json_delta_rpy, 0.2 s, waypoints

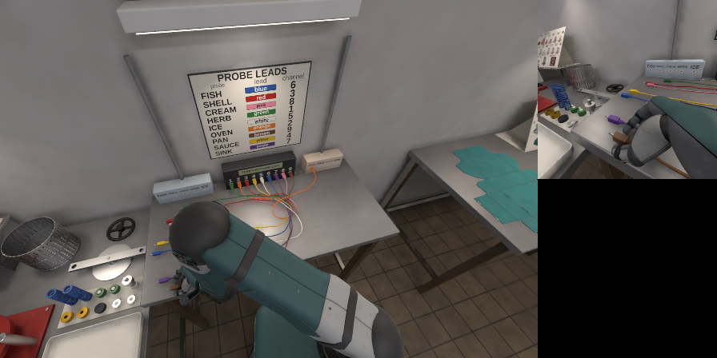R 237 489 863, -27 65 -71, 92 39 0, 13, tips 17 27 124, 15 67 125, 6 43 74. Base. Head 0 48. Camera 19 171 1661, 67 -1 -74, -1 -100 0

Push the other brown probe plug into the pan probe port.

{"arm": {"position": {"x": -0.1, "y": 0.4, "z": -2.8}, "rotation": {"roll": -0.2, "pitch": -0.1, "yaw": -0.1}, "grip": 0.00, "thumb": {"thumb_x": 0.0, "thumb_y": 15.5, "thumb_z": -4.0}, "index": {"index_x": 2.0, "index_y": -14.5, "index_z": -4.0}, "middle": {"middle_x": 0.0, "middle_y": 0.0, "middle_z": -2.0}}, "head": {"pan": 0.0, "tilt": -0.1}}
